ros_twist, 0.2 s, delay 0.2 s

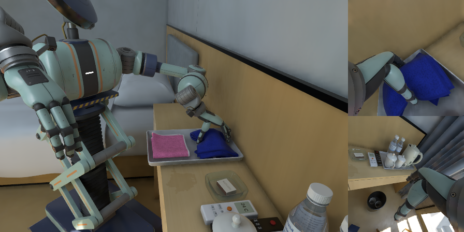R 459 -289 268, 0 0 -100, 100 0 0, 96, tips 15 -12 123, 21 106 124, 4 106 125, -13 107 122. L 532 254 35, 5 4 -100, -74 -67 -7, 96, tips 15 13 123, 21 -106 124, 4 -106 125, -13 -107 122. Camera 856 -445 489, -55 72 -42, 79 61 3

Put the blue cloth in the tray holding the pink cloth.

right_twist: {linear: {x: 0.000, y: 0.000, z: 0.000}, angular: {x: 0.00, y: 0.00, z: 0.00}}
right_gripper: {position: 0.096}
right_thumb: {thumb_x: 0.000, thumb_y: 0.000, thumb_z: 0.000}
right_index: {index_x: 0.000, index_y: 0.000, index_z: 0.000}
right_middle: {middle_x: 0.000, middle_y: 0.000, middle_z: 0.000}
right_ring: {ring_x: 0.000, ring_y: 0.000, ring_z: 0.000}
left_twist: {linear: {x: -0.011, y: -0.007, z: 0.001}, angular: {x: 0.00, y: 0.00, z: 0.00}}
left_gripper: {position: 0.096}
left_thumb: {thumb_x: 0.000, thumb_y: 0.000, thumb_z: 0.000}
left_index: {index_x: 0.000, index_y: 0.000, index_z: 0.000}
left_middle: {middle_x: 0.000, middle_y: 0.000, middle_z: 0.000}
left_ring: {ring_x: 0.000, ring_y: 0.000, ring_z: 0.000}
